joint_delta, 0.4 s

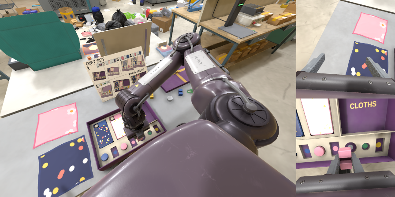R joints 88 42 -113 132 -73 -17 9, 292 -140 111, 0 0 -100, -21 -98 0, 30. L joints 1 -2 27 134 66 -107 -87, 411 403 237, 64 0 -77, 0 -100 0, 110. Torso joints 817. Base. Head -41 53. Camera 111 -48 699, 45 -39 -80, -66 -75 0

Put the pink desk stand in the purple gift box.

R490396465425549495524497 L499502500502499498503500 T499
